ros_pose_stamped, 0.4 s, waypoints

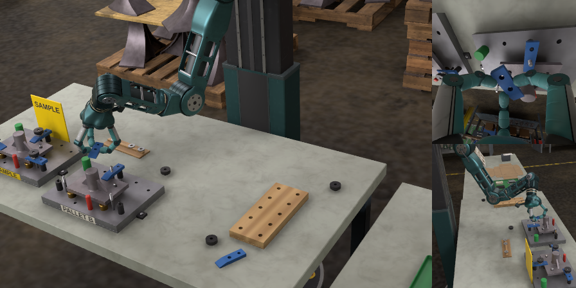R 458 -222 125, 21 -18 -96, 56 83 -4, 29, tips 0 -22 135, 23 13 136, -18 10 135. Base. Camera 1514 1020 1080, -68 -51 -52, -56 82 -8
pose: {position: {x: 0.4582, y: -0.2221, z: 0.1252}, orientation: {x: 0.289, y: 0.947, z: -0.058, w: 0.129}}
gripper: {position: 0.0288}
thumb: {thumb_x: 0.0000, thumb_y: -0.0216, thumb_z: 0.1351}
index: {index_x: 0.0225, index_y: 0.0130, index_z: 0.1356}
middle: {middle_x: -0.0178, middle_y: 0.0103, middle_z: 0.1349}
base: {forward: 0.0000, left: 0.0000, turn_left: 0.000}

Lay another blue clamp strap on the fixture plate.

pose: {position: {x: 0.4939, y: -0.2399, z: 0.1286}, orientation: {x: 0.016, y: 1.000, z: 0.000, w: 0.002}}
gripper: {position: 0.0139}
thumb: {thumb_x: 0.0000, thumb_y: -0.0190, thumb_z: 0.1327}
index: {index_x: 0.0126, index_y: 0.0060, index_z: 0.1297}
middle: {middle_x: -0.0138, middle_y: 0.0103, middle_z: 0.1335}
